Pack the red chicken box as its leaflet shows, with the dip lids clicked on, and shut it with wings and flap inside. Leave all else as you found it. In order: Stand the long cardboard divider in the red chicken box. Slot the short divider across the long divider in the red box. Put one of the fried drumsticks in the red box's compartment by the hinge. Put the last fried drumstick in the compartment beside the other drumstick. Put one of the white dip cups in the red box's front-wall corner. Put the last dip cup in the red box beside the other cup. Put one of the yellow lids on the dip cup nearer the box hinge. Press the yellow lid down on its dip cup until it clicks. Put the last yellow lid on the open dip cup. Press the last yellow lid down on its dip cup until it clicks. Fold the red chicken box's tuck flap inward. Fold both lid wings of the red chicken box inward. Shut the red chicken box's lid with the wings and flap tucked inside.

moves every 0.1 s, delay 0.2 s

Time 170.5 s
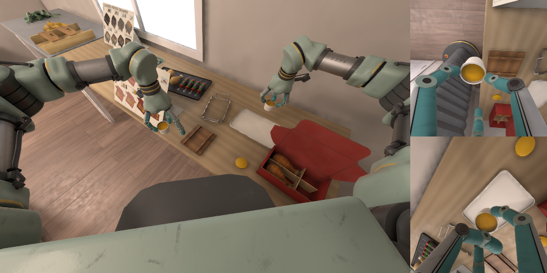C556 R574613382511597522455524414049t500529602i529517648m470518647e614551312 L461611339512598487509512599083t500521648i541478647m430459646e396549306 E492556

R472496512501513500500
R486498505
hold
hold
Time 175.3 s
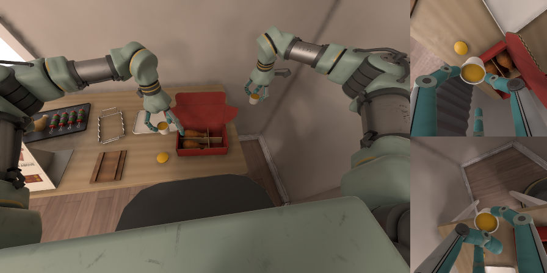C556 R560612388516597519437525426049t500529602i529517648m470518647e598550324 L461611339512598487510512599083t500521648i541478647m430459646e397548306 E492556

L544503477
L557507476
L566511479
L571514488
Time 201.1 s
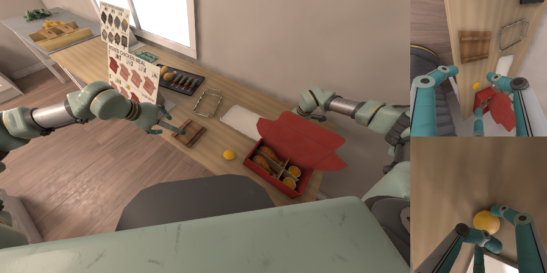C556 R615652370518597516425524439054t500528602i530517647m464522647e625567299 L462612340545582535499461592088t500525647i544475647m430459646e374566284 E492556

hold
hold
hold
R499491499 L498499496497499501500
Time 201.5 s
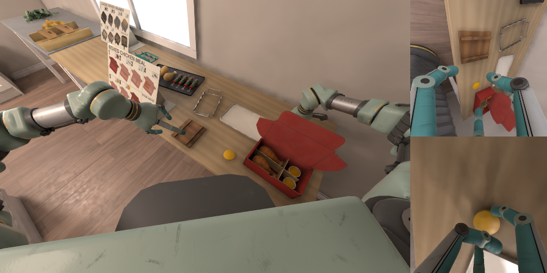C556 R615650370518597516425524439054t500529602i530517647m464522647e625566299 L462612340545582535499461592088t500525647i544475647m430459646e374566284 E492556

R499482499 L496498493494499503500
R499466499 L492498488488497506500
R497453500 L489498483482496510500
R489443502500499500500e502476502 L486498479477494513500
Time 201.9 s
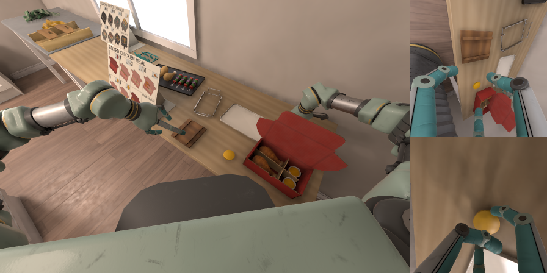C556 R615649370518597516425524439054t500529602i530517647m464522647e625565298 L462612339544583534499463593088t500525647i544475647m430459646e374565285 E492556

R478441506500498500500e497473509 L485498476473493515500
R462444512500497500500e489475518 L485497476474493516500
R449450517500496500500e480482528 L486498478476493515500
R437456521500495500500e472484536 L488498482481495513500
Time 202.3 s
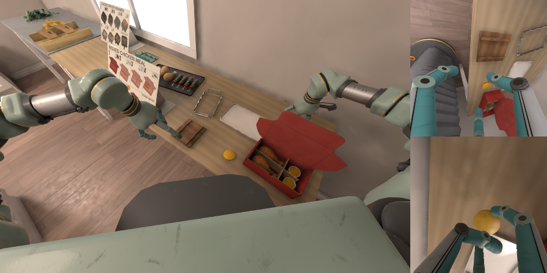C556 R612633371518597517425524438054t500529602i530517647m464522647e627559298 L458612333532593516497484599088t500525647i544475647m430459646e377559289 E492556

R430462523500495500500 L491498487486496509500
R426469523500495499500 L494499491492498506500
R425475524500495499500 L497498495
R426481523500495500500
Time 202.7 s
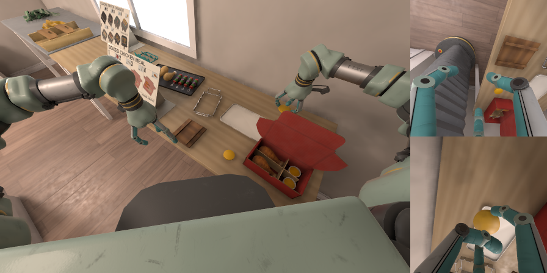C556 R594618377516597518428524435054t500529602i530517647m464522647e620552307 L453611326517598494491507599088t500525647i544475647m430459646e382552295 E492556

R431488522500495500500
R444493518
R459497513500497500500
R476498507
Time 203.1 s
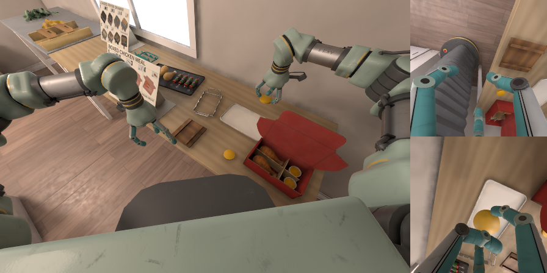C556 R571611385516597518432524431054t500529602i530517647m464522647e606548319 L453611325515599491490510599088t500525647i544475647m430459646e383551295 E492556

hold
hold
hold
hold
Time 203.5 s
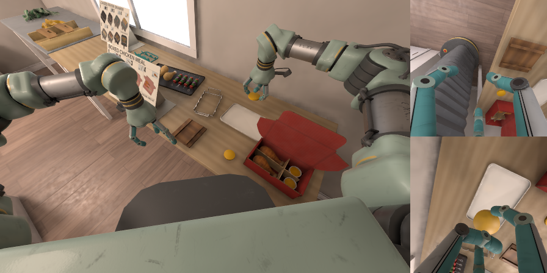C556 R560611389516597518434524429054t500529602i530517647m464522647e597548324 L453611325515599491490510599088t500525647i544475647m430459646e383551295 E492556

hold
hold
hold
R501499498 L499500499
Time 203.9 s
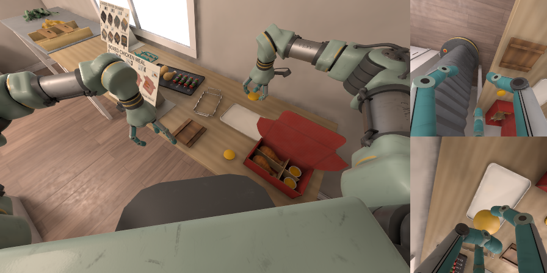C556 R560611389516597518434524429054t500529602i530517647m464522647e597548325 L453611325515599491490510599088t500525647i544475647m430459646e383551295 E492556

hold
hold
L499499499
hold
hold
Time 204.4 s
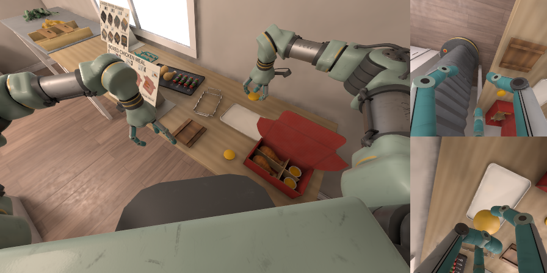C556 R560611389516597518434524429054t500529602i530517647m464522647e597548324 L453611325515599491490510599088t500525647i544475647m430459646e383551295 E492556

hold
B500500497
B499500489
B499500477
B498500465
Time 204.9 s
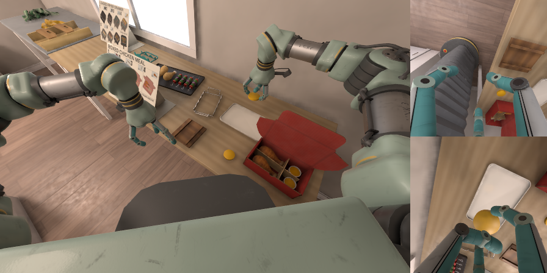C556 R560611389516597518434524429054t500529602i530517647m464522647e597548325 L453611325515599491490510599088t500525647i544475647m430459646e383551295 E492556

B498501453
B497501442
B497501433
B496501426
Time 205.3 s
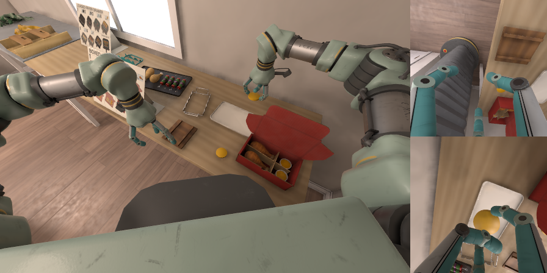C556 R560611389516597518434524429054t500529602i530517647m464522647e596548326 L453611325515599491490510599088t500525647i544475647m430459646e382551293 E492556

B496501421
B496501418
B496501416
B496501417
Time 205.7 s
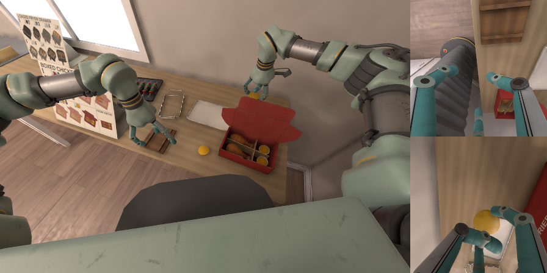C556 R560611389516597518434524429054t500529602i530517647m464522647e595548327 L453611325515599491490510599088t500525647i544475647m430459646e381551292 E492556

B496501420
B496500425
B496500431
B497501439
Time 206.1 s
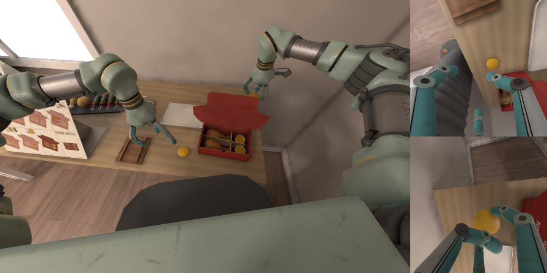C556 R560611389515597518434524429054t500529602i530517647m464522647e595548327 L453611325515599491490510599088t500525647i544475647m430459646e381551292 E492556

B497501449
B498501461
B499500473
B500500486
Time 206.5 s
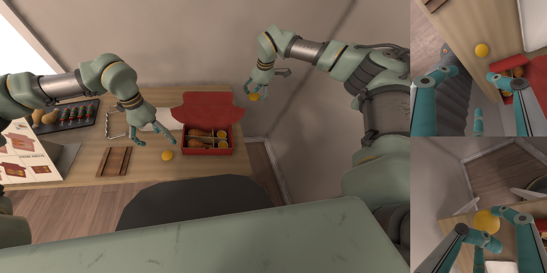C556 R560611389515597518434524429054t500529602i530517647m464522647e596548326 L453611325515599491490510599088t500525647i544475647m430459646e381551294 E492556

hold
hold
hold
hold
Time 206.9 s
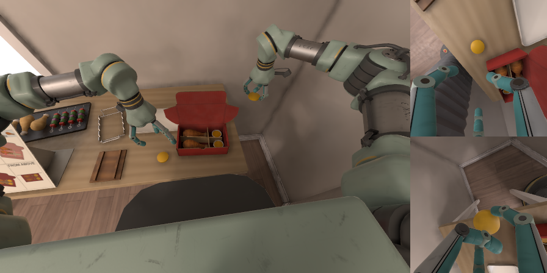C556 R560611389515597518434524429054t500529602i530517647m464522647e597548324 L453611325515599491490510599088t500525647i544475647m430459646e383551295 E492556

hold
hold
hold
R502499492
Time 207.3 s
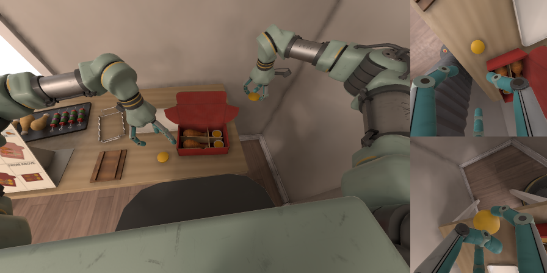C556 R560611389516597518434524429054t500528602i530517647m464522647e597548324 L453611325515599491490510599088t500525647i544475647m430459646e383551295 E492556

R505499483
R510500467
R512501453
R510503440
R503505433
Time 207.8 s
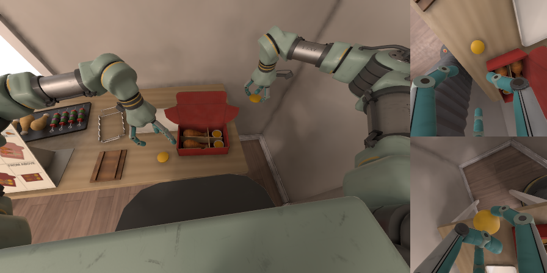C556 R562611385516597519434524429054t500529602i530517647m464522647e601548322 L453611325515599491490510599088t500525647i544475647m430459646e383551295 E492556

R490508434
R475510438
R459512450
R446513462
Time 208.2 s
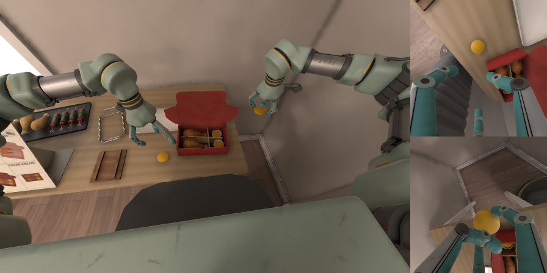C556 R563613365516597519434525429054t500529602i530517647m464522647e612549315 L453611325515599491490510599088t500525647i544475647m430459646e383551295 E492556

R436514478
R431515491
R429515503
R430515511
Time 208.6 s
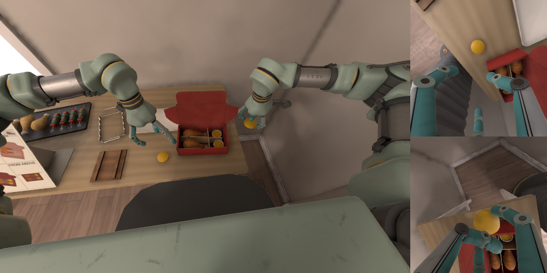C556 R549617352516597519434525429054t500529602i530517647m464522647e606552319 L453611326515599491490510599088t500525647i544475647m430459646e383551296 E492556

R438517515
R449521516
R465525512
R479527508
